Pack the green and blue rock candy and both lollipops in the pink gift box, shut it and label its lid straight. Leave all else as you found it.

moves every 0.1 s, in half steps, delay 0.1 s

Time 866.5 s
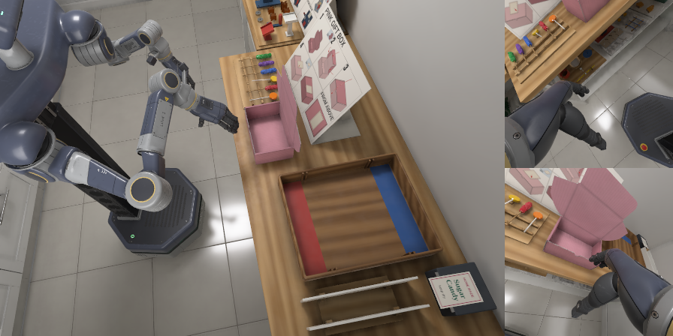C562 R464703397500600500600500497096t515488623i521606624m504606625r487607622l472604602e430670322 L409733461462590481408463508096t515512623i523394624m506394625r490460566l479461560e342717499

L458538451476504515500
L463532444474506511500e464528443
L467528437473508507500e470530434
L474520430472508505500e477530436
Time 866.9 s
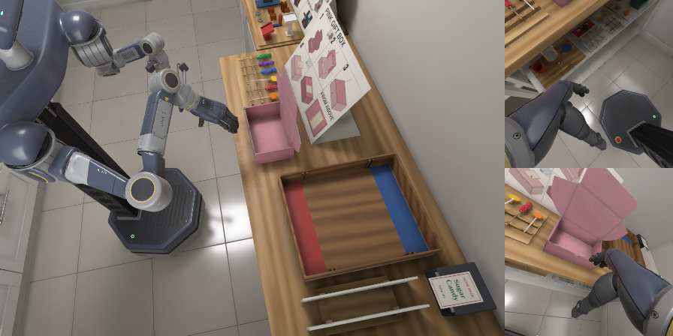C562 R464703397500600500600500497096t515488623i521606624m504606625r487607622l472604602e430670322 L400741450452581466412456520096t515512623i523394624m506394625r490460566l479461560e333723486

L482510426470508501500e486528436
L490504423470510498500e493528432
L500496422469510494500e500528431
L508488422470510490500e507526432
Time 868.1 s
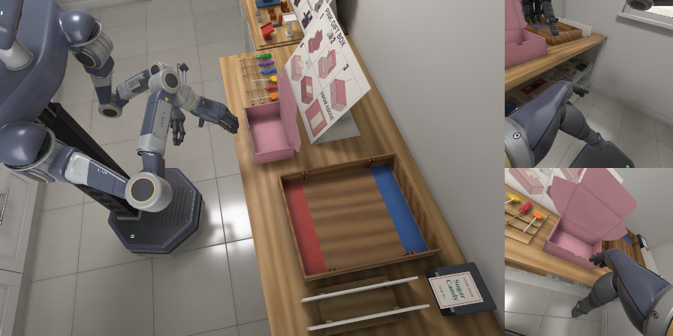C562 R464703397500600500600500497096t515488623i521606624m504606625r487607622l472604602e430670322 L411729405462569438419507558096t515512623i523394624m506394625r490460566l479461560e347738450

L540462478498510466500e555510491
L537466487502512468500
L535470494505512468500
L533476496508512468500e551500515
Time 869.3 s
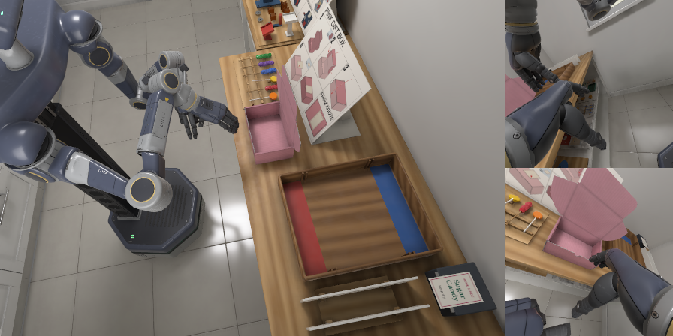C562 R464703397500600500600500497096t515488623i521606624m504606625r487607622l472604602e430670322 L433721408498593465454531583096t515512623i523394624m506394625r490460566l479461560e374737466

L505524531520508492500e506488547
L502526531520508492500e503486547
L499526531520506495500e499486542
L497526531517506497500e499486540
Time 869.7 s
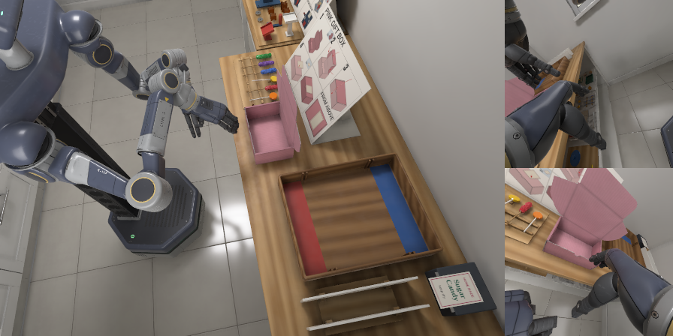C562 R464703397500600500600500497096t515488623i521606624m504606625r487607622l472604602e430670322 L435727415503598479461520590096t515512623i523394624m506394625r490460566l479461560e374734475

L495526530516506499500e497486537
L494524528516504499500e495486532
L495522527514504500500e495486530
L493520524513504502500e495486527
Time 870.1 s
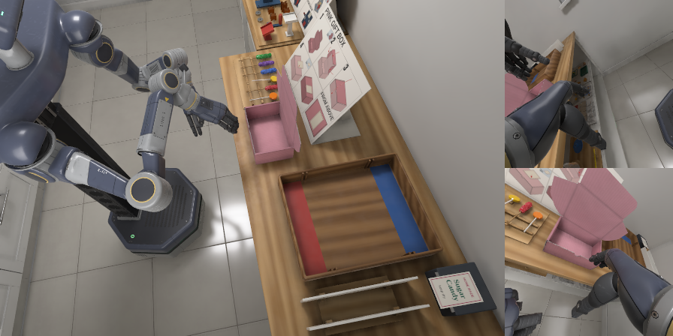C562 R464703397500600500600500497096t515488623i521606624m504606625r487607622l472604602e430670322 L434733422504600491464510593096t515512623i523394624m506394625r490460566l479461560e373731482

L493518521510502502500e494488523
L494516517508502500500e494492517
L494512514507502502500e497494514
L494508508504502501500e500494511
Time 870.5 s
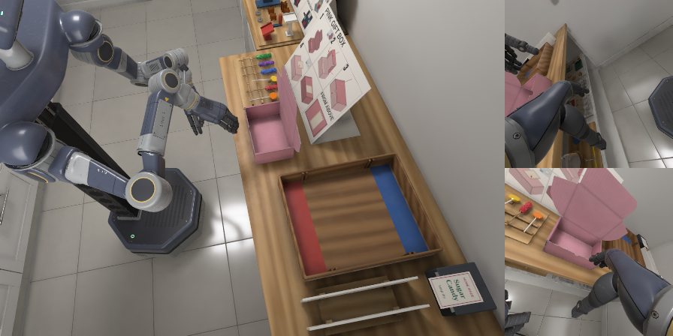C562 R464703397500600500600500497096t515488623i521606624m504606625r487607622l472604602e430670322 L433737427503600498466503594096t515512623i523394624m506394625r490460566l479461560e371729486

L496504504
L497500503501500499500
hold
hold
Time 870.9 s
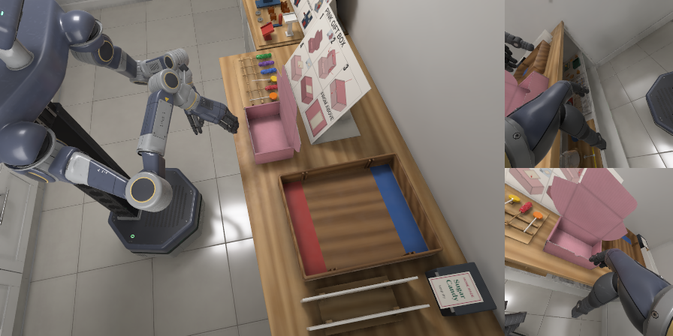C562 R464703397500600500600500497096t515488623i521606624m504606625r487607622l472604602e430670322 L433738429502600500467501594096t515512623i523394624m506394625r490460566l479461560e371729487

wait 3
L497498497
hold
hold
R498494477503500500500 L506486506t500498501i500503501m500502500
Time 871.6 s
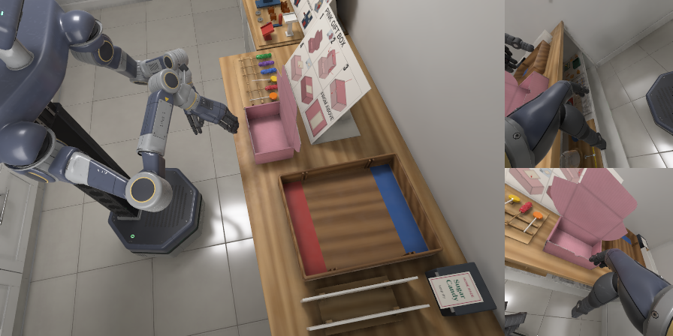C562 R464703397500600500600500497096t515488623i521606624m504606625r487607622l472604602e430670322 L432738428502600500467501594096t515512623i523394624m506394625r490460566l479461560e371729487

R497490450506498500500 L515470513t500490501i500513501m500510500
R497486425507498499500 L524454519501502501500t500489501i500514501m500512500
R495484408508498500500e452514407 L531444523t500487501i501511500m500512500
R496482401510496502500e439516403 L535438527t500488500i501510500m500512500
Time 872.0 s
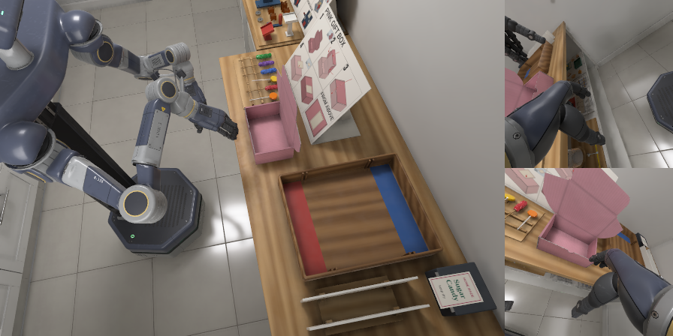C562 R464701385500600504600500498096t515488623i521606624m504606625r487607622l472604602e423672306 L437730432502600500468500595081t515502624i523408626m506404625r490460566l479461560e381722494

R496482401511496500500e432522413 L536434529499500501500t500488500i500511500m500512500
R496482401510496499500e426526421 L538434530t500489500i500511500m500512500
R496482401508498500500e423526429 L538434530500502500500t500489500i500510500m500512500
R496482401508498500500e422526439 L538434530t500492500i500505500m500505500
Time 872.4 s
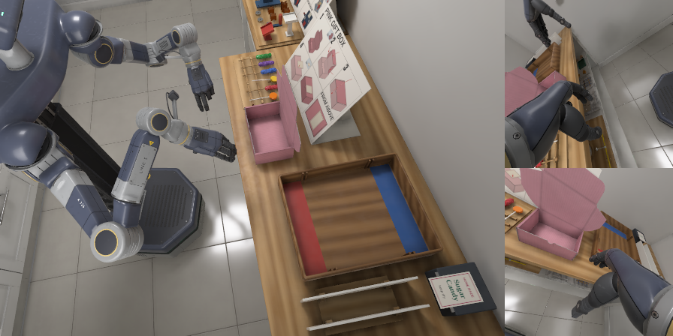C562 R463697363500599512600500500096t515488623i521606624m504606625r487607622l472604602e407678288 L445716439501600500468500595053t515488625i524421626m506419625r490460566l479461560e392711500

R496482401508496500500e422526448 L536434529t500498500i500503500m500504500
R496482401510496502500e426528460 L536434529500502503500t500502500m501500500
R495482402511498500500e434522472 L536436529t500495499i500504499m500504499r500500499l500500499
R496484404508498500500e440520478 L535440527t500497500i500501500m500501500r499500500l501500500e528430523
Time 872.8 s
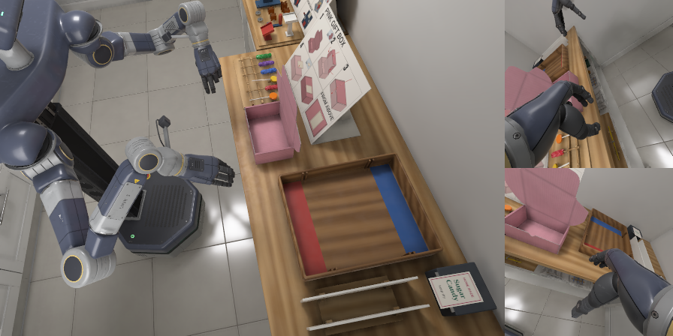C562 R463693342499598520600500503096t515488623i521606624m504606625r487607622l472604602e390683279 L454701445500600500469500595044t515484625i524425626m506424625r490460566l479461560e402698504

R497484411508498500500e451516484 L531444526t500494499i500503499m500503499r500500499e519430523
R496486432507498499500 L522458520t500501500i500498500m500499500r500500501e515452510
R495492455 L512474513
R498496477501500501500 L507486507m500499501
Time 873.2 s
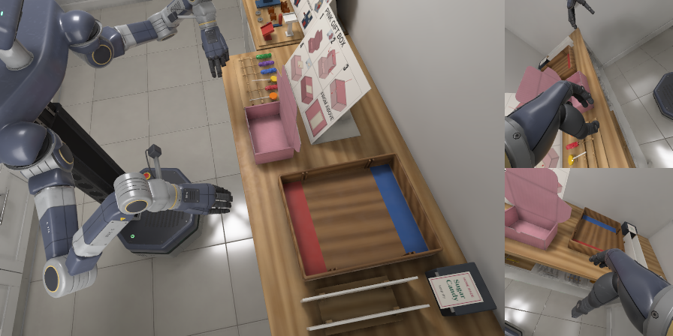C562 R462690325500597526600499505096t515488623i521606624m504606625r487607622l472604602e381686276 L460691450500600500469500595038t515479624i524427625m506426625r490460566l479461560e405687507

hold
Lr500500499
hold
hold
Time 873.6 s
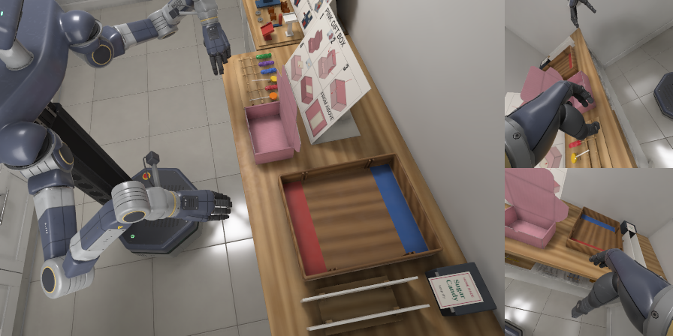C562 R462690323499597526600500504096t515488623i521606624m504606625r487607622l472604602e381686276 L461690450500600500469500595040t515481624i524425625m506426626r490460566l479461560e406687507

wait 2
L497500503
R496498501
hold
L497500500
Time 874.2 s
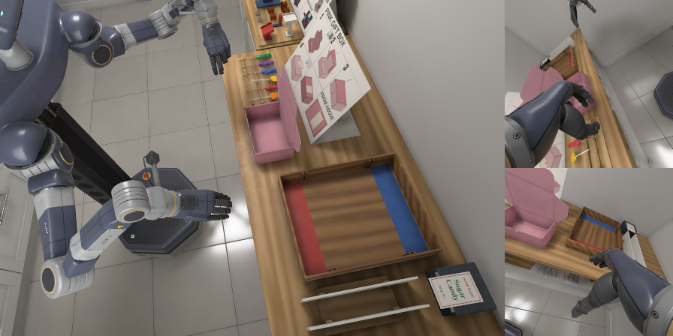C562 R462690323499597526600500504096t515488623i521606624m504606625r487607622l472604602e381686276 L461690451500600500469500595041t515481624i524425625m506426626r490460566l479461560e405687507

hold
B504500503
B514500512
B526500523
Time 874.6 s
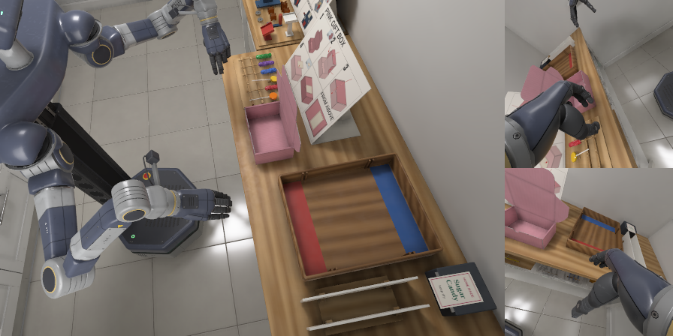C562 R464689324499597526600499506096t515488623i521606624m504606625r487607622l472604602e385686276 L462690452500600500468500595041t515481624i524425625m506426626r490460566l479461560e406687508

B536499532
B541499535
B539500534
B530500527
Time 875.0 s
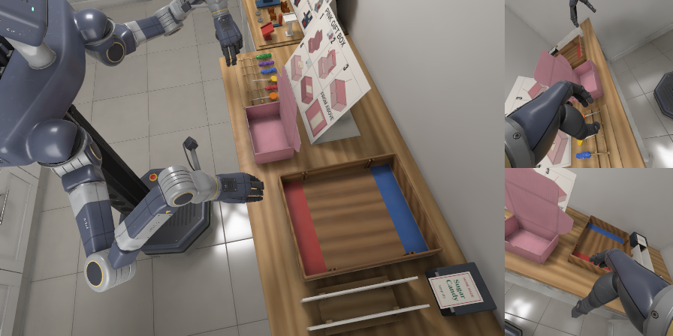C562 R490691337495597526599501516096t515488623i521606624m504606625r487607622l472604602e414686281 L475691464499600500458500591041t515481624i524425625m506426626r490460566l479461560e412687513

R487492501 B518500516
hold
hold
hold
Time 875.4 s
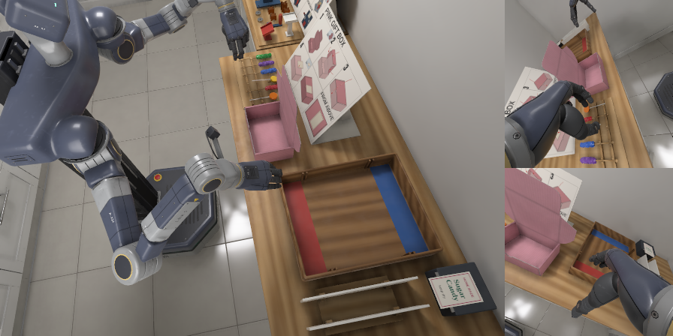C562 R495690341495597525598500519096t515488623i521606624m504606625r487607622l472604602e421686283 L475690468500600500456500590041t515481624i524425625m506426626r490460566l479461560e412687515

hold
hold
hold
hold
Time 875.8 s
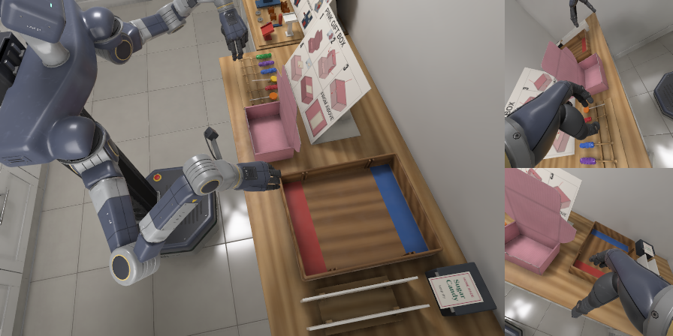C562 R495690341495597525598500519096t515488623i521606624m504606625r487607622l472604602e422686283 L476690468500600500456500590041t515481624i524425625m506426626r490460566l479461560e413687515

hold
hold
hold
L516514499499488501500m500499500
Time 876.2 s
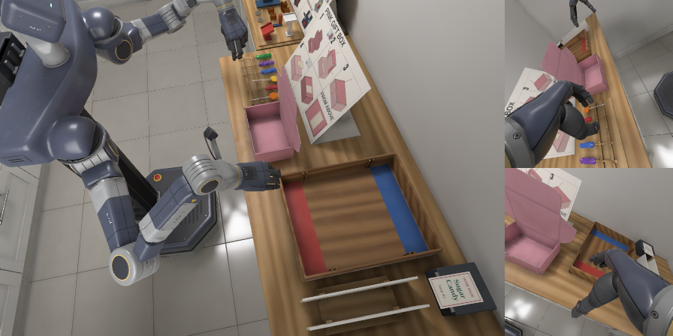C562 R495690341495597525598500519096t515488623i521606624m504606625r487607622l472604602e422686283 L476690468500600500456500590041t515481624i524425625m506426626r490460566l479461560e412687515

L534530498497476500500
L550544497496464499500
L561554494494456500500
L567558494494452500500
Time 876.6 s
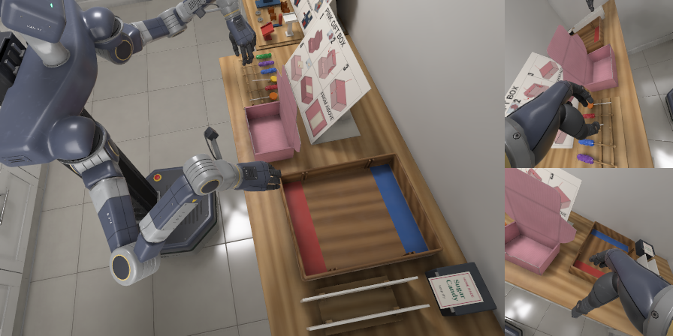C562 R495690341495597525598500519096t515488623i521606624m504606625r487607622l472604602e422686283 L487699467499600497435502576041t515481624i524425625m506425626r490460566l479461560e413692512

L567560494494452500500e506526483
L565558493494454500500
L561554494496456499500
L547542497496464499500
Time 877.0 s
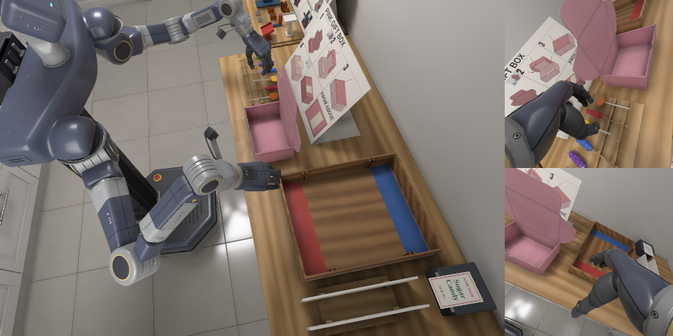C562 R495690341495597525598500519096t515488623i521606624m504606625r487607622l472604602e422686283 L501712465500600493413504548041t515481624i524425625m506425626r490460566l479461560e415698508

L531528498497476497500
L516514499499488499500
hold
hold
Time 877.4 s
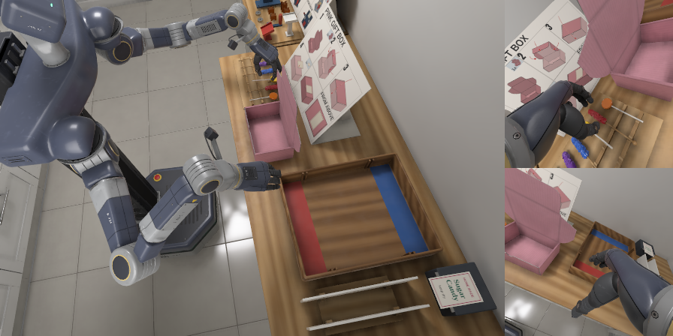C562 R495690341495597525598500519096t515488623i521606624m504606625r487607622l472604602e422686283 L506716465501600491408505538041t515481624i524425625m506425626r490460566l479461560e416699506

hold
L504510487501498499500
L513522473
L518530464
L520534464500498500500
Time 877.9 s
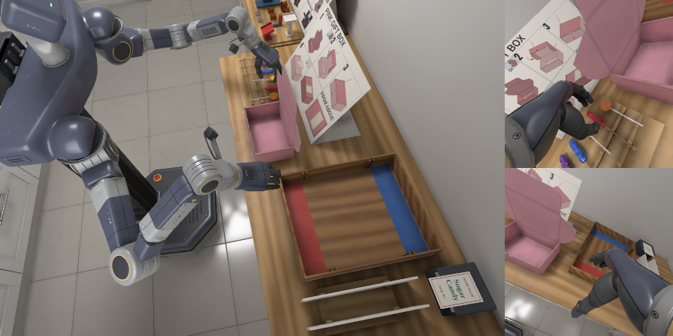C562 R495690341495597525598500519096t515488623i521606624m504606625r487607622l472604602e422686283 L508720461502600492407505537041t515481624i524425625m506425626r490460566l479461560e419701504

L515534469e513506485
L510534479
L504532490
L500532497
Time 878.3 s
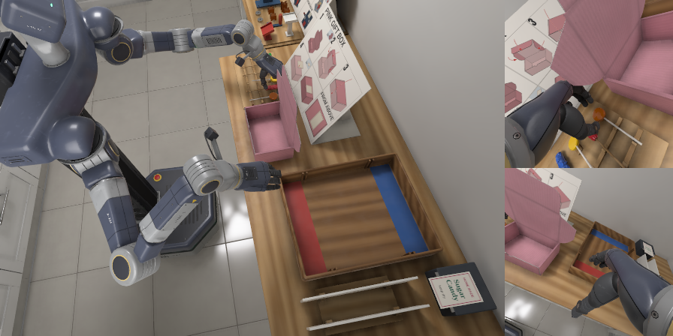C562 R495690341495597525598500519096t515488623i521606624m504606625r487607622l472604602e422686283 L512728455502600492407504537041t515481624i524425625m506425626r490460566l479461560e420703501

L499528501
L497524500
L497512500
hold
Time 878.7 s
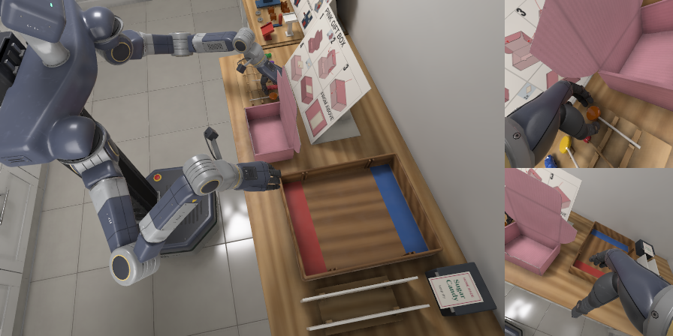C562 R495690341495597526598500519096t515488623i521606624m504606625r487607622l472604602e422686283 L512734454502600492407505537041t515481624i524425625m506425626r490460566l479461560e419706500

hold
Lt500495500i500504500m500505500
hold
Li500504500m500506500
Lt500496500i500504500m500506500
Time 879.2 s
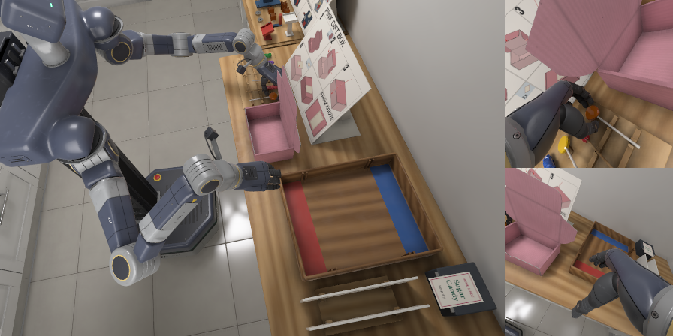C562 R495690341495597526598500519096t515488623i521606624m504606625r487607622l472604602e422686283 L512734454502600492407505537033t515477624i524429625m506429626r490460566l479461560e419706500

Li500504500m500506500
Lt500501500i500504500m500501499
L499500501t499500500i499500500m500502499
Lt500494499i500501500m500504499l500500499
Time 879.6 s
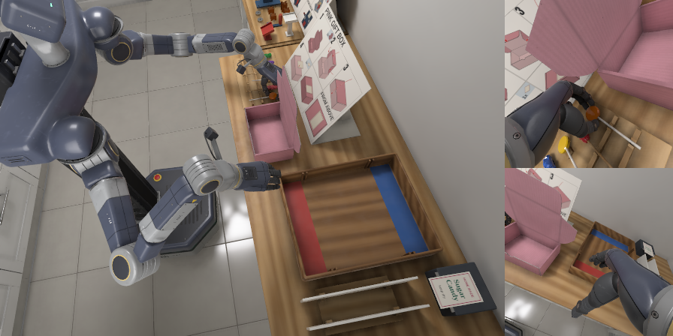C562 R495690341495597526598500519096t515488623i521606624m504606625r487607622l472604602e422686283 L512734454502600492407505537030t515477624i524433625m506432626r490460566l479461560e419706500

Lt501489498i500502499m500505499r500500497l500500497
Li500503499
L497488500i499504499m500506498r500500497l501500497
L497470500r500500497l501500498
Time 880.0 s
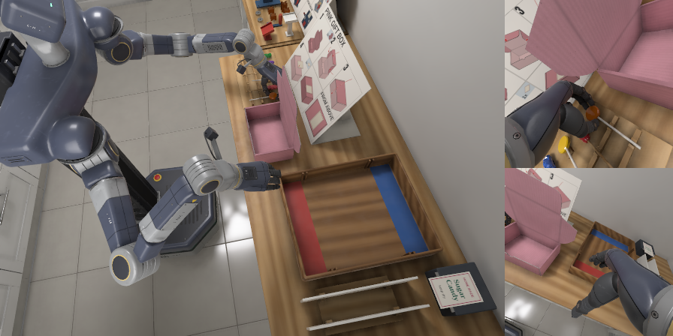C562 R495690341495597526598500519096t515488623i521606624m504606625r487607622l472604602e422686283 L512733455502600492407505537028t516476624i524432625m506433626r490460563l479461557e419706500

L493456507t500490498r500500497l500500498
L484450518r500500497l500500498
L477456525r500500497l500500498e491482522
L475466526l500499498
